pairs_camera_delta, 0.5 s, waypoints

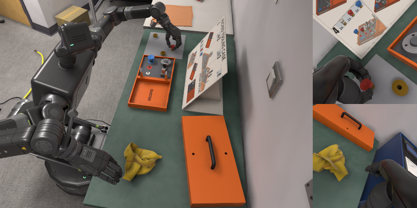R -177 211 752, -1 64 77, 99 13 -10, 96, tips 15 -12 123, 21 106 124, 4 106 125, -13 107 122, -28 104 102. L 96 -340 1371, 0 65 76, -91 -32 27, 16, tips 16 -31 124, 24 -62 125, 6 -62 125, -10 -40 61, -21 -40 55. Base. Camera 862, 0 -64 -77

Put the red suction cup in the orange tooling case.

R: position x=+0 y=+0 z=+0 rotation rx=+0.0 ry=+0.0 rz=+0.0 | L: position x=-7 y=-20 z=-37 rotation rx=+0.1 ry=-0.4 rz=-0.1 grip=-15 thumb thumb_x=+0 thumb_y=-14 thumb_z=-4 index index_x=-1 index_y=+7 index_z=-2 middle middle_x=-1 middle_y=+6 middle_z=-2 ring ring_x=+0 ring_y=-1 ring_z=-3 little little_x=-1 little_y=-1 little_z=-3 | base forward=+0 left=+0 turn_left=+0.0
